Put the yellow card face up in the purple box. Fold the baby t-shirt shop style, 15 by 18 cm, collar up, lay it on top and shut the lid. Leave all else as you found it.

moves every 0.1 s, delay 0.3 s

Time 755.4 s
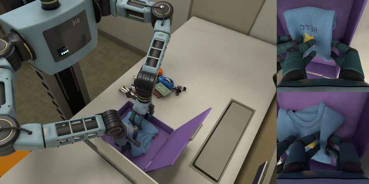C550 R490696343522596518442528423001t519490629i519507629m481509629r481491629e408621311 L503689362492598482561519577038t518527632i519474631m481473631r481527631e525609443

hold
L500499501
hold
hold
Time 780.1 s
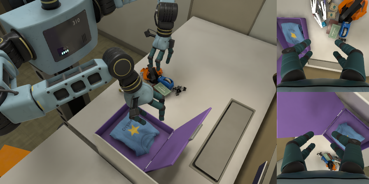C550 R511632335543589487410544504044t519470631i519530631m481530631r481470631e417595313 L524647413494598483561517577059t518537631i519462631m481462631r481538631e522597498

R517484489501518494500 L502495511501500499500
R516484489501518493500 L501494511
R516483489501518493500 L501494510
R517483489501518493500 L502494510501500500500
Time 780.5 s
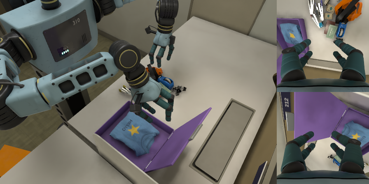C550 R517626331545587479416549524044t519470631i519530631m481530631r481470631e421593316 L525645416495599484561516577059t518537631i519462631m481462631r481538631e521597501

R517483490501518494500 L502494510
R516485490500517494500 L502494510501500499500
R511489493500512496500 L501496507
hold
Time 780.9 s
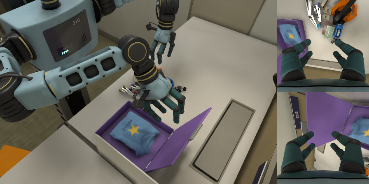C550 R523621327546584470427554542044t519470631i519530631m481530631r481470631e426590319 L526644420495599485561515578059t518537631i519462631m481462631r481538631e519598504

hold
hold
hold
hold
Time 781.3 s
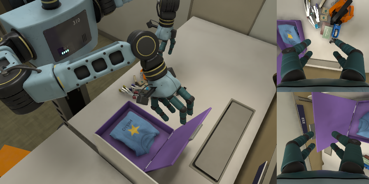C550 R527617325545582465436557551044t519470631i519530631m481530631r481470631e430588323 L527643422496599485561514578059t518537631i519462631m481462631r481538631e518598505

hold
hold
R497500499 L498499500
hold
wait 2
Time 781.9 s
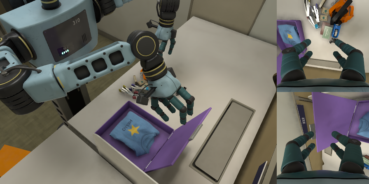C550 R527617325545582465436557551044t519470631i519530631m481530631r481470631e430588323 L527643422496599485561514578059t518537631i519462631m481462631r481538631e518598505

hold
R507501493
R516503487
R523505482
R525505481
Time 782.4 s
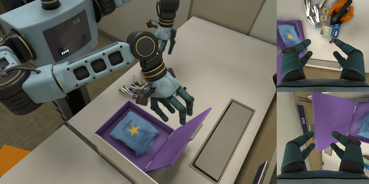C550 R527618325545582465436557551044t519470631i519530631m481530631r481470631e430588323 L527643422496599485561514578059t518537631i519462631m481462631r481538631e518598505

R525505481
R523506482
R513510488
R503514496
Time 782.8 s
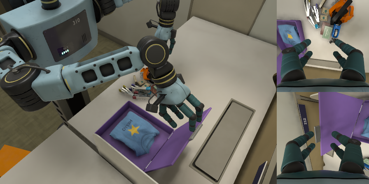C550 R534619319544582465435557551044t519470631i519530631m481530631r481470631e435590327 L527643422496599485561514578059t518537631i519462631m481462631r481538631e518598505

R496516501 L498499499
R493517503
R492518504
R493518505
